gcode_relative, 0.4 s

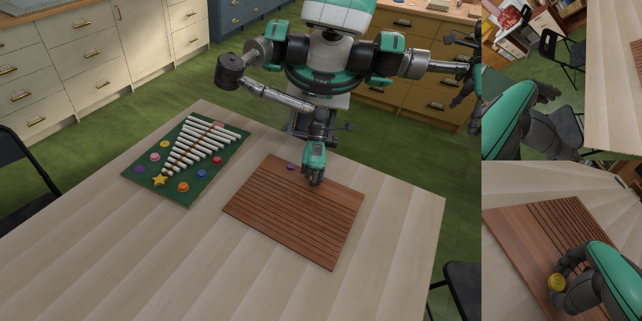R 501 34 23, 0 1 -100, 99 12 0, 26, tips 15 25 124, 24 66 125, 6 66 125, -10 40 66, -21 39 60. L 454 367 318, 0 0 -100, -98 -18 0, 96, tips 15 12 123, 21 -106 124, 4 -106 125, -13 -107 122, -28 -104 102. Base. Camera 1214 -52 760, -69 -17 -70, -26 97 2

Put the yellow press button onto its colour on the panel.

T1 G91 G1 X0.3 Y0.1 Z3.8 A0.0 B0.0 C0.0 S9.0
T1 M100 (thumb) 0.9 12.8 -3.6
T1 M100 (index) -0.8 -6.0 -1.8
T1 M100 (middle) 0.0 -4.9 -2.5
T1 M100 (ring) 0.1 -0.2 -2.3
T1 M100 (little) 0.8 1.1 -2.0
